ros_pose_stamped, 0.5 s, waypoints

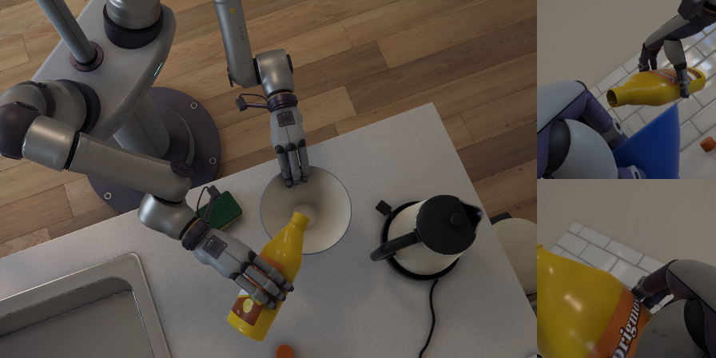R 703 -289 1112, 79 -9 -61, 61 -8 79, 92, tips 17 -5 138, 27 105 139, 5 104 138, -16 103 134. L 633 -75 1037, 56 -58 -60, -37 47 -80, 0, tips 17 -37 137, 23 -54 138, 6 -53 135, -12 -53 134. Camera 756 -375 2246, -13 22 -97, 86 51 0
right_pose: {position: {x: 0.7032, y: -0.2886, z: 1.1118}, orientation: {x: 0.674, y: 0.593, z: 0.297, w: 0.326}}
right_gripper: {position: 0.0924}
right_thumb: {thumb_x: 0.0175, thumb_y: -0.0046, thumb_z: 0.1375}
right_index: {index_x: 0.0274, index_y: 0.1050, index_z: 0.1395}
right_middle: {middle_x: 0.0055, middle_y: 0.1036, middle_z: 0.1383}
right_ring: {ring_x: -0.0164, ring_y: 0.1029, ring_z: 0.1342}
left_pose: {position: {x: 0.6334, y: -0.0753, z: 1.0366}, orientation: {x: -0.312, y: 0.837, z: -0.412, w: 0.182}}
left_gripper: {position: 0.0000}
left_thumb: {thumb_x: 0.0169, thumb_y: -0.0373, thumb_z: 0.1365}
left_index: {index_x: 0.0226, index_y: -0.0538, index_z: 0.1377}
left_middle: {middle_x: 0.0055, middle_y: -0.0532, middle_z: 0.1351}
left_ring: {ring_x: -0.0120, ring_y: -0.0533, ring_z: 0.1337}

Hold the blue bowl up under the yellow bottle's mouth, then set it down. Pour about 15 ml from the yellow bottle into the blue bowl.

right_pose: {position: {x: 0.7028, y: -0.2882, z: 1.1141}, orientation: {x: 0.668, y: 0.599, z: 0.293, w: 0.332}}
right_gripper: {position: 0.0774}
right_thumb: {thumb_x: 0.0145, thumb_y: 0.0267, thumb_z: 0.1394}
right_index: {index_x: 0.0284, index_y: 0.0922, index_z: 0.1405}
right_middle: {middle_x: 0.0055, middle_y: 0.0947, middle_z: 0.1379}
right_ring: {ring_x: -0.0174, ring_y: 0.0980, ring_z: 0.1344}
left_pose: {position: {x: 0.6332, y: -0.0753, z: 1.0379}, orientation: {x: -0.311, y: 0.835, z: -0.415, w: 0.184}}
left_thumb: {thumb_x: 0.0200, thumb_y: -0.0677, thumb_z: 0.1235}
left_index: {index_x: 0.0216, index_y: -0.0388, index_z: 0.1307}
left_middle: {middle_x: 0.0055, middle_y: -0.0504, middle_z: 0.1333}
left_ring: {ring_x: -0.0120, ring_y: -0.0486, ring_z: 0.1314}
